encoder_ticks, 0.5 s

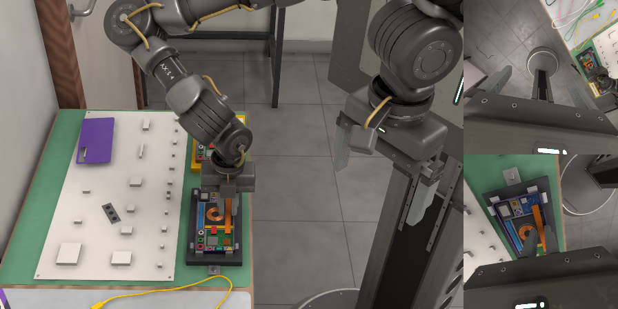R joints 66 40 -113 127 -68 -37 123, 298 -259 36, 0 0 -100, -77 64 0, 16. L joints 129 21 -93 129 -74 35 -157, 368 121 445, 0 0 -100, 0 -100 0, 110. Torso joints 865. Base. Camera 840 398 957, -48 -57 -67, -77 63 1
2804,2506,761,3498,1270,1625,3449,16,3513,2287,991,3521,1207,2442,257,110,865,0,0,2048

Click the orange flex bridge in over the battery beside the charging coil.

2809,2502,762,3500,1265,1629,3457,0,3513,2287,990,3521,1207,2442,256,110,865,0,0,2048
